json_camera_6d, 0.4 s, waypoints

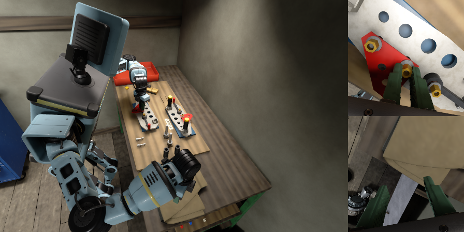R 22 305 712, -8 74 67, 45 -57 69, 52. L -222 -59 1251, -9 74 67, 73 50 -46, 13. Base. Camera 903, 9 -74 -67
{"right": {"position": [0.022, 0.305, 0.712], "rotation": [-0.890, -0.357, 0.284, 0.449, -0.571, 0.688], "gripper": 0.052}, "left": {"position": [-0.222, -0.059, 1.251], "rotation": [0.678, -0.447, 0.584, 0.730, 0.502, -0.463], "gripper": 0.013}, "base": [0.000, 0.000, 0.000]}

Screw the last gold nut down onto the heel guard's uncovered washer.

{"right": {"position": [0.023, 0.305, 0.713], "rotation": [-0.890, -0.357, 0.284, 0.449, -0.571, 0.688], "gripper": 0.052}, "left": {"position": [-0.220, -0.058, 1.253], "rotation": [0.990, 0.139, -0.032, -0.116, 0.654, -0.747], "gripper": 0.000}, "base": [0.000, 0.000, 0.000]}
